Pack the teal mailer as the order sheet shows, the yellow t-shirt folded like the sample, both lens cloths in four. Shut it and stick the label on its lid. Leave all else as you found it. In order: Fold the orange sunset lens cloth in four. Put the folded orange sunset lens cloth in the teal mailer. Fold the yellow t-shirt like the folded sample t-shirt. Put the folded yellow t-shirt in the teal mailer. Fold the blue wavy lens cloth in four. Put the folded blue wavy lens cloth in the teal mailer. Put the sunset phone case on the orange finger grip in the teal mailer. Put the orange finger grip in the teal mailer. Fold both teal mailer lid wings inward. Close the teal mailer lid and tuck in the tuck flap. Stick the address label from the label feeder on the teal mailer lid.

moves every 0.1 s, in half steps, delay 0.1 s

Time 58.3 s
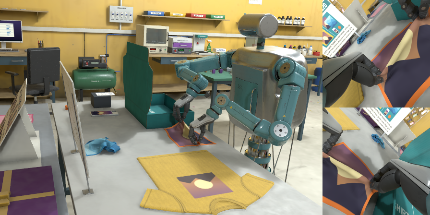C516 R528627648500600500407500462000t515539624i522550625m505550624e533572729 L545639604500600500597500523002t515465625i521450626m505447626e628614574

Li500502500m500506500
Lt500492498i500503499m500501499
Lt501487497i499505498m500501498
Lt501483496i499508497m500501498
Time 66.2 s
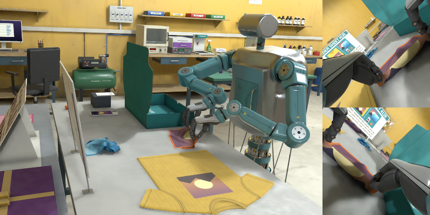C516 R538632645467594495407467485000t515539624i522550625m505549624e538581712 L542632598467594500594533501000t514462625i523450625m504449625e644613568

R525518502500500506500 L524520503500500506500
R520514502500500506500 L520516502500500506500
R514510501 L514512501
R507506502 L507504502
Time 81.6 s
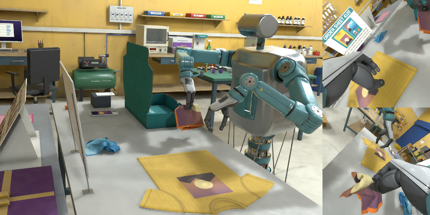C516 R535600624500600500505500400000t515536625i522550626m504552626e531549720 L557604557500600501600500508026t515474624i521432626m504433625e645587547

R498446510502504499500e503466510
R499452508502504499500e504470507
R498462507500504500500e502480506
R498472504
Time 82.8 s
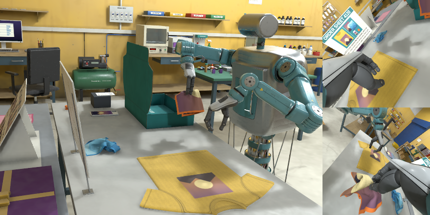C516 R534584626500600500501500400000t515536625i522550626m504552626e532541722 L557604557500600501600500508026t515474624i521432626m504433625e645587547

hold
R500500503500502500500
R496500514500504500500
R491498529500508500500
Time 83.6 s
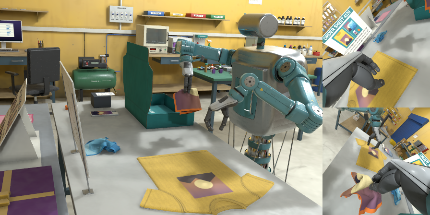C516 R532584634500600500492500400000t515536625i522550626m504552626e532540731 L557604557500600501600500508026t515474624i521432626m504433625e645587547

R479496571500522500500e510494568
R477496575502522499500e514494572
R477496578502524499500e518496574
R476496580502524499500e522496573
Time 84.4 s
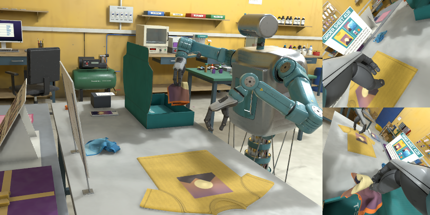C516 R523582666500600499460499408000t515536625i522550626m504552626e540540761 L557604557500600501600500508026t515474624i521432626m504433625e645587547

R478498576500524500500
R480498575500522500500
R480500575502522499500
R480502575502522499500
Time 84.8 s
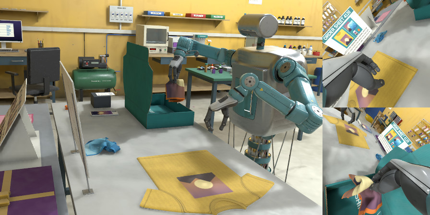C516 R519582683500600500444500417000t514536625i522550626m504552626e548543774 L557604557500600501600500508026t515474624i521432626m504433625e645587547

R480504578500522500500
R481504582501524502500
R479506583501524502500
R479508583502524499500
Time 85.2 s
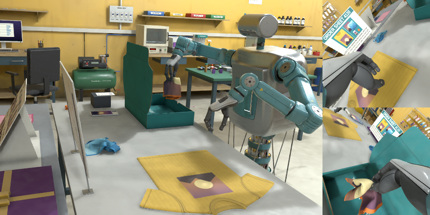C516 R515582699500600500431500427000t514536625i522550626m504552626e557546784 L557604557500600501600500508026t515474624i521432626m504433625e645587547

R480510585502524499500
R482512584500524500500
R482512578500522500500
R483512572500520500500
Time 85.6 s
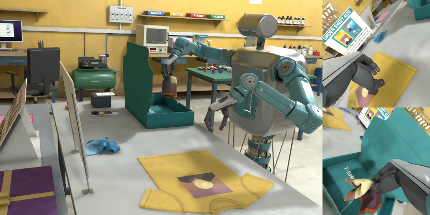C516 R511584717500600500420500440000t514536625i522550626m504552626e568550792 L557604557500600501600500508026t515474624i521432626m504433625e645587547

R485514565500520500500
R487514559501518502500
R490514547503514500500
R493516538502512499500
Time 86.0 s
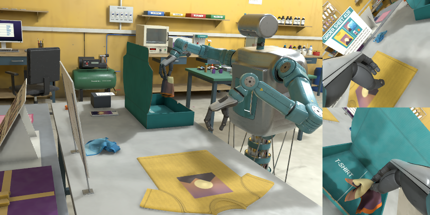C516 R508587731500600500412500453000t514536625i522550626m504552626e577553797 L557604557500600501600500508026t515474624i521432626m504433625e645587547

R495522528500510500500
R495526522500510500500
R497534518500508500500e512512505 Le500500500
R497538515500508500500
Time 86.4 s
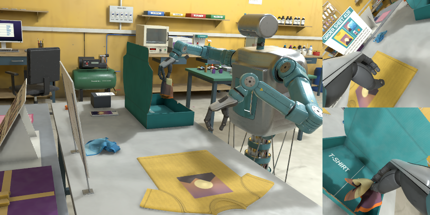C516 R507592738500600500409500460000t514536625i522550626m504552626e581553798 L557604557500600501600500508026t515474624i521432626m504433625e645587547

R498540513501506502500
R499540511501506502500
R499532508
R501522507500504500500
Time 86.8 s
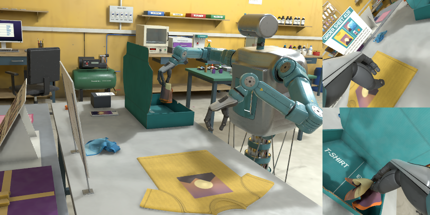C516 R507600741500600500407500464000t514536625i522550626m504552626e583555799 L557604557500600501600500508026t515474624i521432626m504433625e645587547

R498512504
R498504501
hold
hold
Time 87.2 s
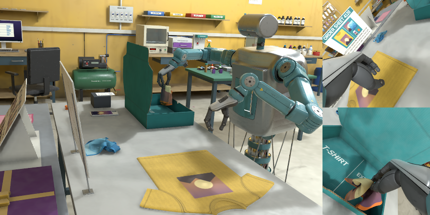C516 R506603742500600500406500466000t514536625i522550626m504552626e584555799 L557604557500600500600500508026t515474624i521432626m504433625e645587547

hold
hold
hold
hold
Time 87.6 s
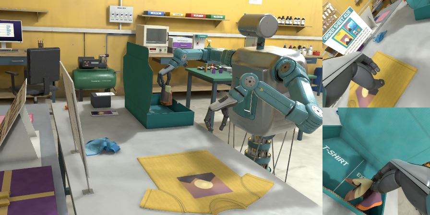C516 R506603742500600500406500466000t514536625i522550626m504552626e584555799 L557604557500600500600500508026t515474624i521432626m504433625e645587547

hold
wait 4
R496506498500500497500
R492514496
R488522495500500494500
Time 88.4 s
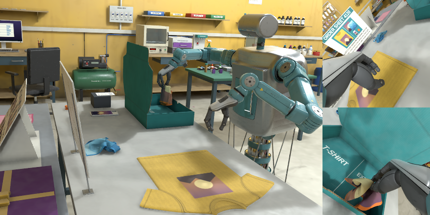C516 R506604742501600500406501466000t514536625i522550626m504552626e583555799 L557604557500600500600500508026t515474624i521432626m504433625e645587547

R485526495502500493500
R481528493504500492500
R479526494503500495500
R478522493503500495500
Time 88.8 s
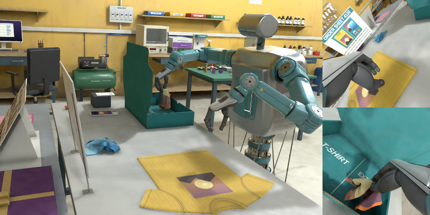C516 R503609741506600502406506466000t514536625i522550626m504552626e578554797 L557604557500600500600500509026t515474624i521432626m504433625e645587547

R475520492503500495500
R471518491503500495500
R468516488502500496500
R467516486502500496500
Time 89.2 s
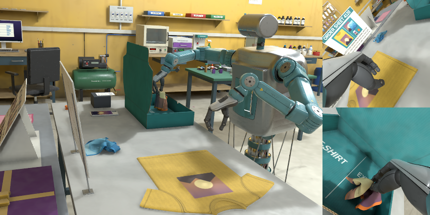C516 R497613739510599504407511466000t514536625i522550626m504552626e571554794 L557604557500600500600500508026t515474624i521432626m504433625e645587547

R466518487502500496500
R467518489
R467518489500500497500
R470520489500500500500
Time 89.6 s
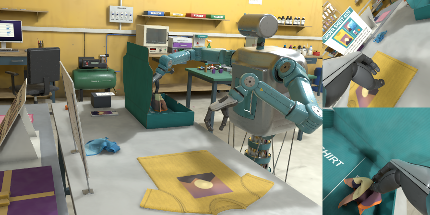C516 R491616737512599505407513466000t514536625i522550626m504552626e563554789 L557604557500600500600500509026t515474624i521432626m504433625e645587547

R470522489
R472522489500500503500e479498481
R472524489498500504500e479498481
R472524489498500507500
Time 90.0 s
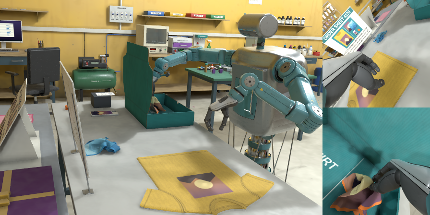C516 R484621734512599504407513466000t514536625i522550626m504552626e557554784 L557604557500600500600500509026t515474624i521432626m504433625e645587547

R472526489498500507500
R474522488498500507500
R477522491498500507500
R478520493496500508500
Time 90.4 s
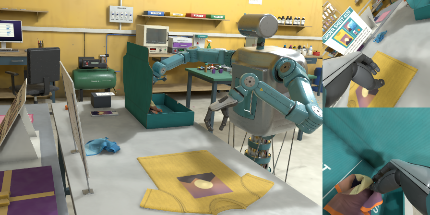C516 R478627732507600503406508466000t514536625i522550626m504552626e553555781 L557604557500600500600500508026t515474624i521432626m504433625e645587547

R479522494496500508500
R479520491495500510500
R481520493496500511500
R481516493496500511500
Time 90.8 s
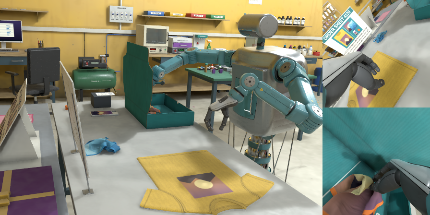C516 R473631730501600500406501466000t514536625i522550626m504552626e551557778 L557604557500600500600500508026t515474624i521432626m504433625e645587547

R484516493496500511500
R488512495496500508500
R492510496497500505500
R496504498498500504500
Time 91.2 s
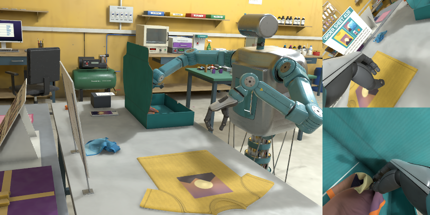C516 R470634729495600498406494465000t514536625i522550626m504552626e550559777 L557604557500600500600500508026t515474624i521432626m504433625e645587547

hold
R500500500
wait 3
R496500501500500503500
R493500504498500507500
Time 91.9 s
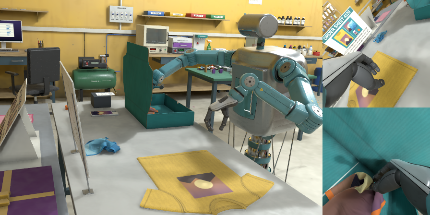C516 R469634729493600498406493465000t514536625i522550626m504552626e550560777 L557604557500600500600500508026t515474624i521432626m504433625e645587547

R488500505495500510500
R488500505495500510500
R490500503495500510500
R493500504496500508500
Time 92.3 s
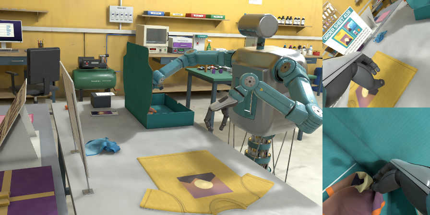C516 R467634729487599495407487466000t514536625i522550626m504552626e551560777 L557604557500600500600500508026t515474624i521432626m504433625e645587547

hold
R497500500
hold
hold
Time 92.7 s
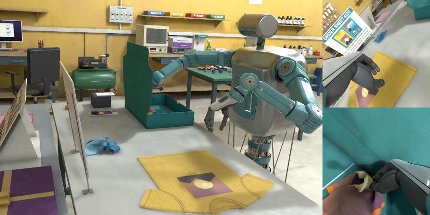C516 R466634730484598494408483466000t514536625i522550626m504552626e551561778 L557604557500600500600500508026t515474624i521432626m504433625e645587547

hold
Rt502513496i499494498m500497498
R500500500500500503500t501505498i499504500m500503499
Rt501495499i499508499m500511499
R497498500500500503500t501492499i499511499m500513499
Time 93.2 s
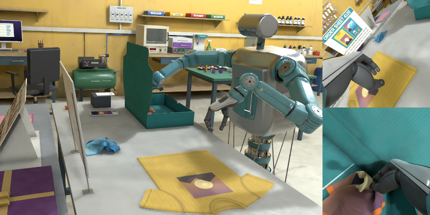C516 R466634730483598494408482466002t514536625i521551626m504554625e551561778 L557604557500600501600500508026t515474624i521432626m504433625e645587547

R497498500500500503500t501490500i500512498
R499498498498500504500t500495500i500511500
R499498498m500503501
R499496498i500502501
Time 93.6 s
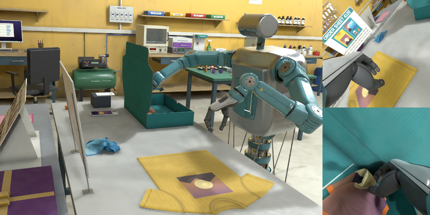C516 R465634730481598493408479466022t515528624i521565625m504565625e552562778 L557604557500600500600500508026t515474624i521432626m504433625e645587547

R500490500
R500484500
R501476502500500497500
R504468502502500496500m500499500
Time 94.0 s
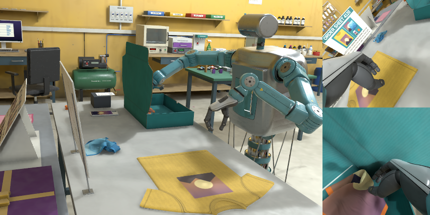C516 R465632730481598493408479466023t515528624i521566625m504567625e552561779 L557604557500600500600500508026t515474624i521432626m504433625e645587547

R504462502502500496500
R507462502502500496500
R510460502503500495500e508478509
R515456505502500493500e510476512
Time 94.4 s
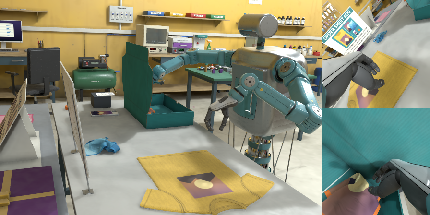C516 R467624730484598494408483466023t515528624i521565625m504566625e553558780 L557604557500600500600500508026t515474624i521432626m504433625e645587547

R522452507504500492500
R529450509504500489500
R533448511504500489500
R534448513505500488500
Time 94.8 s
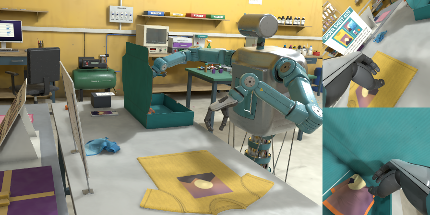C516 R472614732490599496407489466023t515528624i521565625m504566625e556554784 L557604557500600501600500508026t515474624i521432626m504433625e645587547

R533450511505500488500
R532456510504500489500
R525466508504500492500
R519476507502500493500
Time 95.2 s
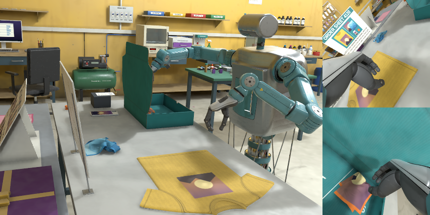C516 R479604734498600499406498465023t515528624i521565625m504566625e560552787 L557604557500600501600500508026t515474624i521432626m504433625e645587547

R510486502
hold
hold
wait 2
R500512494500498500500t500494500i500506500m500506500
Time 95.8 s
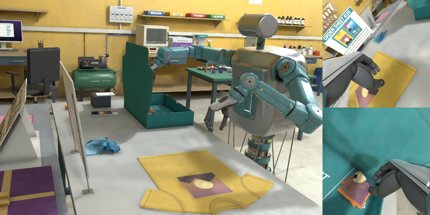C516 R481601735500600500406500465023t515528624i521565625m504566625e561551788 L557604557500600500600500508026t515474624i521432626m504433625e645587547

R504522489500496500500t500489500i500512500m500511500
R506534482500492500500m500510500
R506540479500490500500m500506500
R508548475500490500500t500497500
